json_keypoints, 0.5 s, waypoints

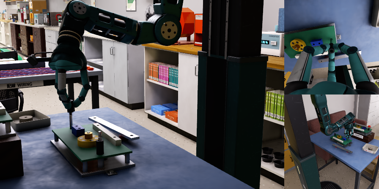R 428 30 953, 0 -1 -100, -60 -80 1, 11, tips 0 -14 152, 11 7 152, -12 7 152. Base. Camera 681 1061 1202, -40 -89 -21, -91 41 -1
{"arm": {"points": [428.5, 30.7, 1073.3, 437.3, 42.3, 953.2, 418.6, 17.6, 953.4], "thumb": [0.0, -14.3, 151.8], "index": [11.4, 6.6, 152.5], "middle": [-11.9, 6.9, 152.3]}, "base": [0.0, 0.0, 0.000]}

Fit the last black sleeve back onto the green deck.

{"arm": {"points": [428.6, 30.9, 1057.5, 434.2, 38.2, 937.4, 422.1, 22.2, 937.5], "thumb": [0.0, -5.0, 147.3], "index": [-2.6, -0.8, 144.0], "middle": [1.1, -0.6, 144.8]}, "base": [0.1, 0.0, 0.000]}
